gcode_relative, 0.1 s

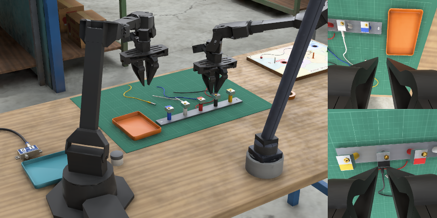R 402 -55 50, 1 6 -100, -13 99 6, 15. L 411 181 123, 0 0 -100, -14 99 1, 15. Camera -1040 736 818, 82 -35 -45, -39 -92 -1

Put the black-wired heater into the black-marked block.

T1 G91 G1 X-0.5 Y-2.7 Z12.0 A0.0 B0.1 C0.5 S15.5
T2 G91 G1 X3.0 Y-4.2 Z1.9 A-0.4 B-0.5 C1.9 S15.1
